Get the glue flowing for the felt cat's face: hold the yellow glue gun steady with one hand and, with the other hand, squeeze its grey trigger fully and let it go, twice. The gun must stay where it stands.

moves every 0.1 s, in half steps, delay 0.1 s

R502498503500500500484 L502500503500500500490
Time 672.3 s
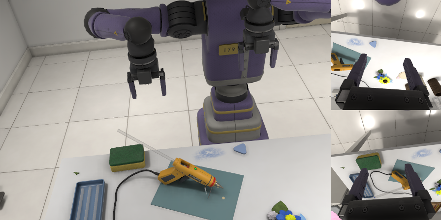C539 R476636433500600500600500502068e443600478 L546625439500600500600500503068e602587442

R503500498500504500500 L499504496498506497500
R507500493500512500500 L495512486491514491500
R508502487502518499500 L491518480488520486500
R511502485500522497500 L487520478487526485500
R511504485500524497500 L485522479487528482500
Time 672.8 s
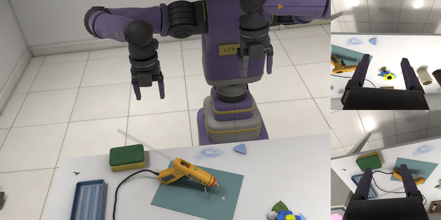C539 R477637430501600501599499489052e444598475 L544629434508599492599491488058e596587440

R513504484500524497500 L485522482485528482500
R513502484502526496500 L484520484486528483500
R513502484502526496500 L482518485486528483500
R512502482502524499500 L482516485483528483500
R512504482502524499500 L482516485483528483500
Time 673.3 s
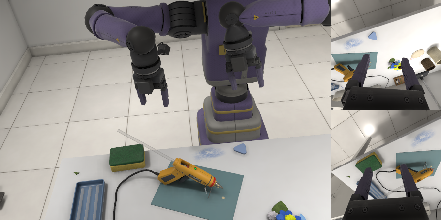C539 R480638425504600502594497466052e447595470 L539635429521594474589470465058e584588438

R513504484500524497500 L484516487486528483500
R513504484500524497500 L484518487486528483500
R515502482500524497500 L484518484483528483500
R515504482500524497500 L485516482483528483500
R515504482502524499500 L485516482484528484500
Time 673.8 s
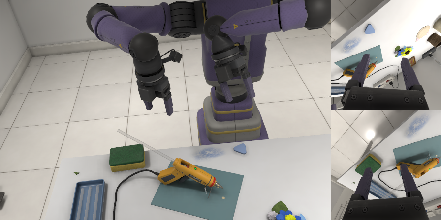C539 R483640419507600503583495445052e449593466 L534640424527585454570450449058e575589438

R513504484502524499500 L483516483484528484500
R513502484500524497500 L485516482484528484500
R512502482500524497500 L483516480484528484500
R513504481500526497500 L483516480486528483500
R515504482500524497500 L485516479486528483500e476504504
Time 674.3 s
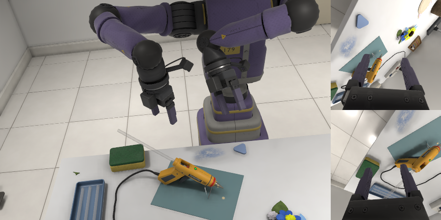C539 R486641413510599502568495426052e453592461 L528645418525572435546432442058e568590439

R515504482502524496500 L484518477486530483500e479502505
R515504482500524497500 L482516478486530483500
R513506484502524499500 L482516478484528484500
R513504484502524499500 L482518478484528484500
R513504481500524497500 L481520479486528483500e493530493
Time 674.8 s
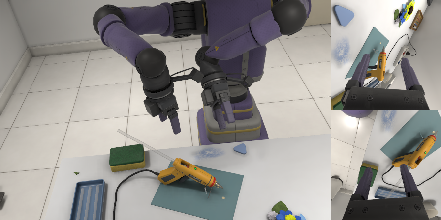C539 R489643408512599502551495414052e455591457 L524650411516559421521420444058e563591440

R515504482500526497500 L481518479486528483500e502544486
R515504482500526497500 L481520479484528484500e502548486
R515506482500524497500e512500489 L482520481484528484500e502546489
R513506481500524497500 L480520482483528483500e500548493
R513506481502524499500 L479520483483526483500e501548494
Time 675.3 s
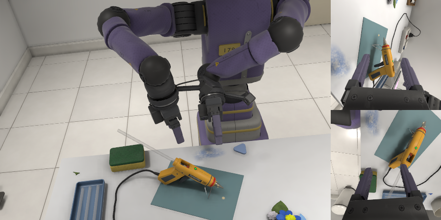C539 R493645402516599500526496404052e460591452 L517657404501544410490411456058e562604437

R515506482502524499500 L480520485483526483500e502546496
R513506484500524497500 L479520488483526483500e503544498
R513506484500524497500e513518481 L479518491482526481500e504544499
R513508484500524497500e513520481 L479518491480526482500e507544500
R513508481500524497500e518514480 L477516492480526482500e507542503
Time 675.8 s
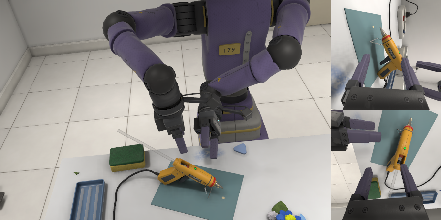C539 R496648396517598498503497400052e463593448 L510663400484529406465409478058e562616437

R513508481500524497500 L475514493482526481500e505540504
R513510484502524499500 L472512495483524483500e503536505
R511510485502526499500 L469508497481526484500e503536505
R511510485500526497500 L466504497481526484500e505532507
R513510484500524497500 L461500496481526484500e503528508
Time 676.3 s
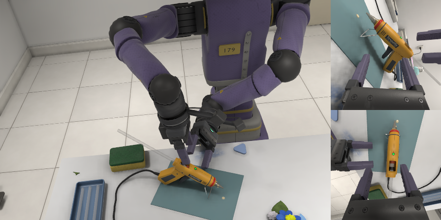C539 R499651390519598495478499402052e468595444 L501666398465516408447415505058e563626438

R511510485500520497500 L462494498485524486500e499520506
R509508489500518500500 L467492499488520489500e501514504
R507504495500512500500 L480492499493514493500e500510503
hold
hold
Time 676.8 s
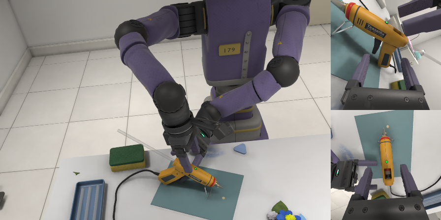C539 R501653387519598493466500406052e470596442 L494665397452512413442421521058e563629439

hold
hold
hold
R502498506 L503496505
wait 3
R506520501 L493504483498500501500e493516507
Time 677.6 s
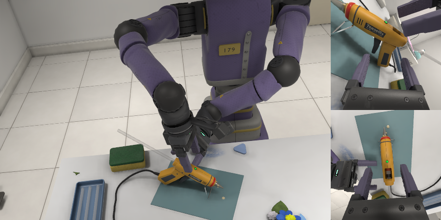C539 R501653387519598493466500406052e470596442 L494665398452512413442421521058e564629439

R509542496498502501500 L482512464e485530518
R509546496 L481510462e482530520
R508538501500500500496 L485504472e483522517
R507528503 L491502480500502500500e483516514
R506518501500500500496 L494500487500502500496e486512512
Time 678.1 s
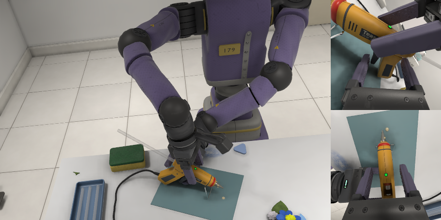C539 R502664386519598493465500406048e472601440 L489667389452511413442421522058e560635443

R504510502500500500496 L497502495e488512511
R503502505498500501496 L498504501e490514510
R502498506498500501496 L500502503
R501496504500500500496
R501498502500500500496
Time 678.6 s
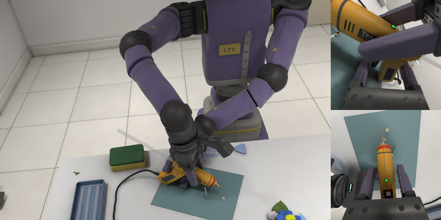C539 R503665386519598493465500406038e472601439 L488669388452511413442421522054e558637445

R502498503500500500496
R502498503500500500496
R501498504500500500496 L502496503500500500497
R501498504500500500496
R502498503498500501496
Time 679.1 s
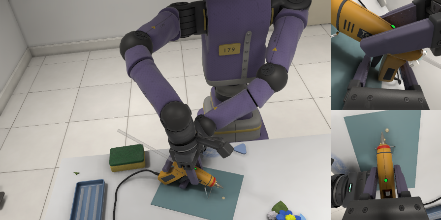C539 R503665386519598493465500406028e473602439 L488669388452512413442421522052e558637445

R502498503498500501496
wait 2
R502498503500500500496
L501496504498500501460
L496492508498500501460
L493492507500500500490
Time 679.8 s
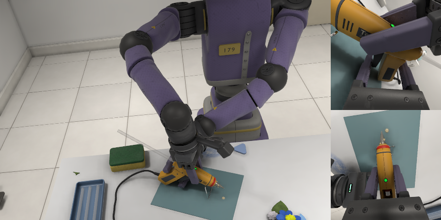C539 R503665386519598492465499406027e473601439 L487668388451510413443421522037e558637445

L501500504502500499490
L499498506500500500490
L499496506500500500490
L499496506500500500490
L501498504500500500490
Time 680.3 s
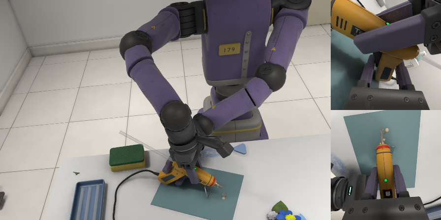C539 R503665386519598493465499406027e473602439 L487668388452511413442421522038e557637445

L501498504500500500490
L502500503500500500490
L502500503500502500490
L502500503500502500490
L502500503500500500500
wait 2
L505500504
L507502503500500500510
L510504500500500500504
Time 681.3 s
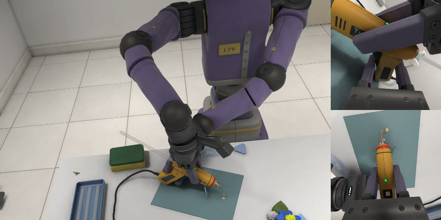C539 R503665386519598492465499406026e473602439 L487668388452511413442421522036e557637445

L513504501500500500516
hold
R499498506
hold
L502496503500500500460
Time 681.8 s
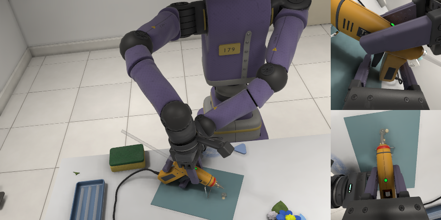C539 R503665386519598492465499406027e472601439 L488669388452511413442421522052e558637445

L498494504500500500460
L495492506498500501460
L500498503500500500490
L500500503500500500490
L501498504500500500490
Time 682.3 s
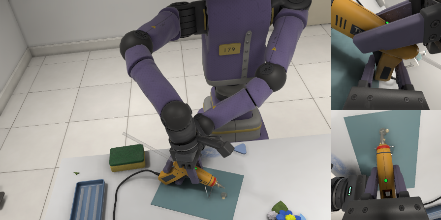C539 R503665386519598492465499406027e473602439 L487668388452511413442421522036e557637445

L501498504500500500490
hold
hold
L504500502
L507502500500500500510
L510504500500500500504
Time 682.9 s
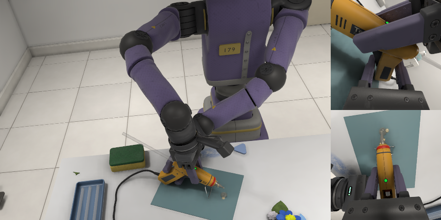C539 R503665386518598492465499406027e472601439 L487668388452511413442421522048e558637445

L508500501500500500503
hold
L508498504501500502509
L512494514
L518492526498500501503
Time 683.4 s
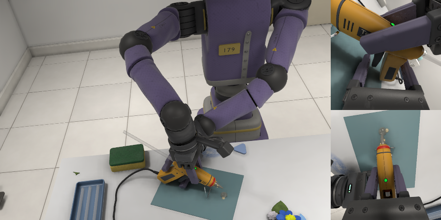C539 R503665386519598492465499406027e472601439 L488668388452511413442421522056e560637444

L524490537
R501498504500500500526 L526490548500500500504
L520482557
R501496504 L510474564500500500505
R499484506 L492466562
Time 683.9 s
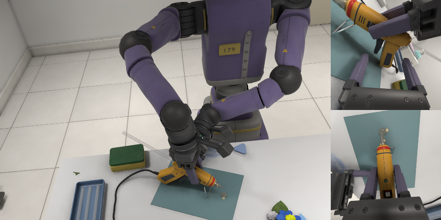C539 R503665386519598492465499406036e472601439 L493666399452511413442421522063e567637441

R496470505500500500505 L478464555
R495454506 L481476535
R493444507500500500505
R495440506
R499438506501500502508 L503498500
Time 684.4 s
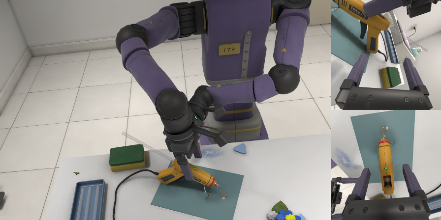C539 R501654386519598492465499406061e470596442 L490660410452511413442421522068e565637442

R501440504
R502444503500500500500
R501466504e510486500
R501488504
hold
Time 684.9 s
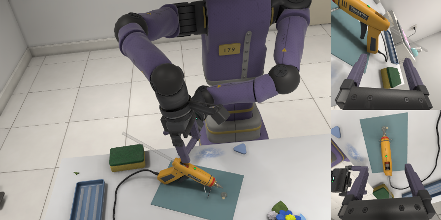C539 R500642387519598492465500406068e471591443 L490660409452511413442421522068e565637442

hold
hold
hold
R503498505
hold
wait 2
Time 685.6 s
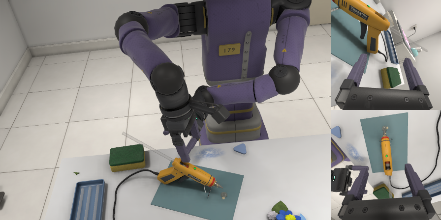C539 R501642387519598493465500406068e471591443 L490660409452511413442421522068e565637442

hold
hold
hold
hold
hold
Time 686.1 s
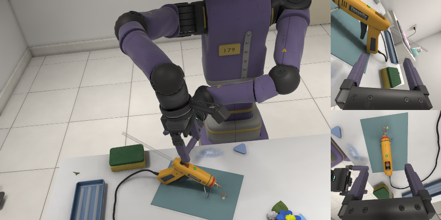C539 R501642387519598493465500406068e471591443 L490660409452511413442421522068e565637442

done
